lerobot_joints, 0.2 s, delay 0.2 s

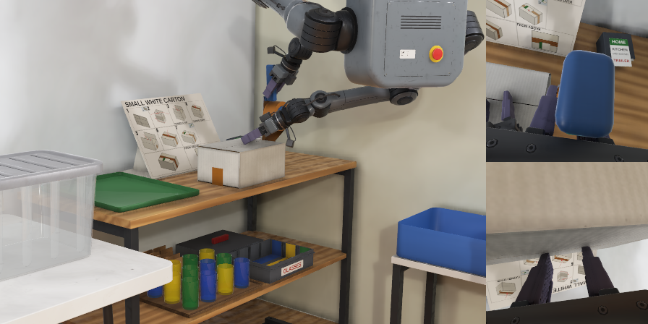R joints 54 1 -86 72 -11 -26 63, 538 259 142, 49 71 -51, -82 57 0, 41. L joints 114 11 -124 93 -72 -14 20, 617 137 292, 55 29 -78, 50 -87 2, 28. Torso joints 563. Base. Camera -1869 1253 551, 91 -37 -19, -37 -93 1
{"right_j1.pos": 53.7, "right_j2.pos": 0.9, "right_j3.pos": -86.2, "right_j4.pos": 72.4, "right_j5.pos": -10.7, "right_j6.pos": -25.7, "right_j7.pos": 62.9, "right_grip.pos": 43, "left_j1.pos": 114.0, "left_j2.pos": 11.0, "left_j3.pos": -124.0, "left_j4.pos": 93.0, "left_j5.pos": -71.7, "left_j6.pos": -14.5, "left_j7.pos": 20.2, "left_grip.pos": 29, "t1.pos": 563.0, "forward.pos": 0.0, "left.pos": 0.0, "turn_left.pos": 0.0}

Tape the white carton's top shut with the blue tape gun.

{"right_j1.pos": 53.4, "right_j2.pos": 0.7, "right_j3.pos": -86.5, "right_j4.pos": 71.6, "right_j5.pos": -11.9, "right_j6.pos": -25.8, "right_j7.pos": 63.1, "right_grip.pos": 43, "left_j1.pos": 119.2, "left_j2.pos": 18.8, "left_j3.pos": -122.8, "left_j4.pos": 102.0, "left_j5.pos": -70.5, "left_j6.pos": -15.3, "left_j7.pos": 22.1, "left_grip.pos": 1, "t1.pos": 562.0, "forward.pos": -0.1, "left.pos": 0.2, "turn_left.pos": 0.0}
